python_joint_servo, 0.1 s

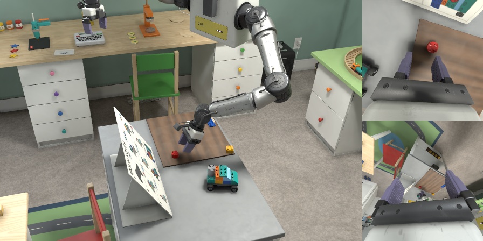R joints 95 60 -80 99 97 -97 117, 526 -348 438, 6 10 -99, -97 -22 -8, 94. L joints 57 51 -88 97 50 -45 33, 544 265 82, 42 -19 -89, -43 -90 0, 46. Torso joints 488. Base. Camera 1530 1174 1206, -58 -55 -59, -69 72 1
right.servo_j([1.656, 1.043, -1.395, 1.726, 1.691, -1.701, 2.048])
right.gripper.move(0.094)
left.servo_j([0.988, 0.898, -1.536, 1.686, 0.869, -0.783, 0.573])
left.gripper.move(0.046)
torso.move(0.488)
base.move(0.000, 0.000, 0.000)

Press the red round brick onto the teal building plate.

right.servo_j([1.656, 1.043, -1.395, 1.727, 1.691, -1.700, 2.048])
left.servo_j([0.955, 0.858, -1.520, 1.699, 0.790, -0.818, 0.676])
